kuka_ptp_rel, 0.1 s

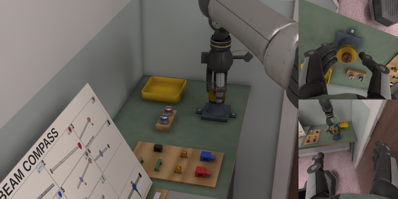R joints -5 56 44 137 -79 8 173, 464 -297 296, 65 58 -50, 68 -74 2, 126, tips 0 -75 145, 23 74 147, 0 74 147, -23 74 147. L joints 98 1 -118 53 -72 22 117, 653 53 75, 0 1 -100, -89 46 0, 59, tips 0 37 145, 23 -36 146, 0 -39 146, -23 -37 146. Torso joints 704. Base. Camera -457 796 778, 80 -37 -48, -43 -90 -2

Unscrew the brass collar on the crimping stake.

L: PTP_REL {A1 0.93, A2 -0.23, A3 -2.31, A4 0.81, A5 2.12, A6 1.64, A7 -10.61}
L: GRIP(57.9)
